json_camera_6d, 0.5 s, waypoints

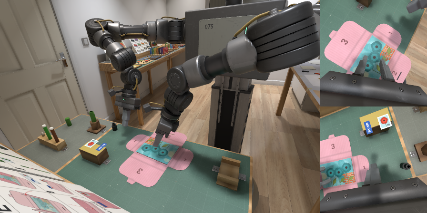R -156 76 714, -15 98 11, -85 -18 50, 0. L -11 132 632, -34 79 51, 20 -47 86, 36. Camera 1265, -8 -88 -46
{"right": {"position": [-0.156, 0.076, 0.714], "rotation": [-0.512, 0.018, -0.859, -0.846, -0.184, 0.500], "gripper": 0.000}, "left": {"position": [-0.011, 0.132, 0.632], "rotation": [-0.918, -0.396, -0.001, 0.201, -0.470, 0.859], "gripper": 0.036}}

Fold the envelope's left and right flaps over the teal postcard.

{"right": {"position": [-0.156, 0.076, 0.714], "rotation": [-0.513, 0.017, -0.858, -0.845, -0.185, 0.501], "gripper": 0.000}, "left": {"position": [0.038, 0.135, 0.596], "rotation": [-0.921, -0.229, -0.314, -0.188, -0.445, 0.876], "gripper": 0.000}}
